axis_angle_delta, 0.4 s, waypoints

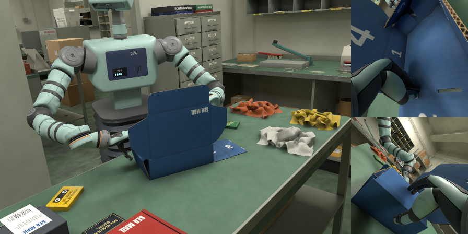R 494 -109 82, 5 57 -82, 6 82 57, 63, tips 13 1 105, 18 78 105, 3 77 105. L 521 122 13, 15 5 -99, -55 83 -4, 0, tips 8 -19 103, 16 -26 98, 4 -33 102. Base. Camera 1414 -355 510, -87 37 -32, 42 91 -7

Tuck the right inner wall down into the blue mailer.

right position: 0.1 2.4 -0.4; rotation: -0.95 0.08 0.29 5.7; gripper: 6.4; thumb: 0.0 0.0 0.0; index: 0.0 0.0 0.0; middle: 0.0 0.0 0.0
left position: 0.2 -0.1 -1.3; rotation: -0.90 0.10 0.43 0.8; thumb: 0.8 -2.9 -1.0; index: -0.1 0.7 -0.5; middle: 0.1 0.6 -0.4
base: 0.0 0.0 0.0
